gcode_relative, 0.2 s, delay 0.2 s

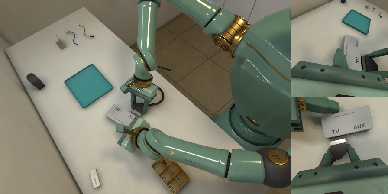R 505 -320 17, 38 13 -91, 32 -95 1, 46. L 614 -293 31, 22 -80 -56, -95 -30 6, 0. Camera 648 23 695, -24 -46 -85, -78 62 -11

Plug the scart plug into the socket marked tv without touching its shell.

T1 G91 G1 X5.1 Y1.7 Z-0.1 A0.0 B0.0 C0.0 S35.9
T2 G91 G1 X-0.4 Y-0.1 Z0.1
